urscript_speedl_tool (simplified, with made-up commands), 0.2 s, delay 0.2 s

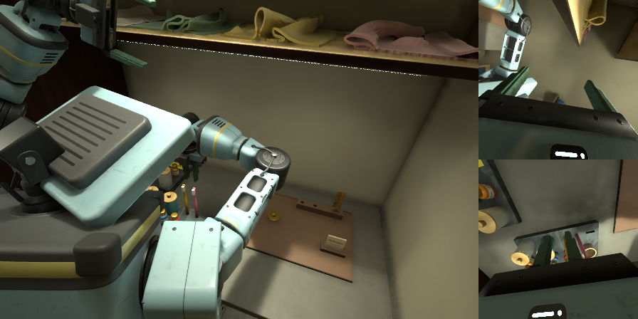R -158 580 721, 0 100 0, 93 0 -36, 26. L -189 87 557, 92 32 -21, 31 -95 -4, 110. Base. Camera 734, 2 57 82, 100 -3 0

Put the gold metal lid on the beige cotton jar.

right: speedl(in_tool([0.120, 0.208, -0.005, 0.00, 0.00, 0.00]), a=5)
right: rq_move(195)
left: speedl(in_tool([0.000, 0.000, 0.000, 0.00, 0.00, 0.00]), a=5)
left: rq_move(0)
set_base([0.000, 0.000, 0.00])
